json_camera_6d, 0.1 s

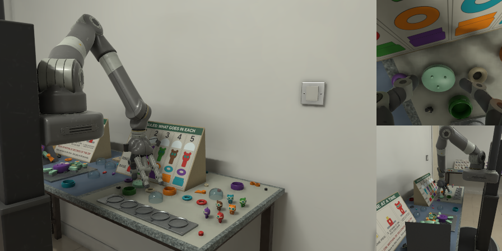R -202 218 1262, -1 99 15, 57 13 -81, 74, tips 0 -49 176, 30 125 157, 0 47 178, -30 124 157. Base. Camera 441, 1 -99 -15
{"arm": {"position": [-0.202, 0.218, 1.262], "rotation": [0.819, -0.080, 0.569, 0.574, 0.126, -0.809], "gripper": 0.074, "thumb": [0.000, -0.049, 0.176], "index": [0.030, 0.125, 0.157], "middle": [0.000, 0.047, 0.178], "ring": [-0.030, 0.124, 0.157]}, "base": [0.000, 0.000, 0.000]}

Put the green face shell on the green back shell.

{"arm": {"position": [-0.202, 0.227, 1.263], "rotation": [0.818, -0.080, 0.569, 0.575, 0.126, -0.808], "gripper": 0.074, "thumb": [0.000, -0.050, 0.176], "index": [0.030, 0.124, 0.157], "middle": [0.000, 0.048, 0.179], "ring": [-0.030, 0.124, 0.157]}, "base": [0.000, 0.000, 0.000]}
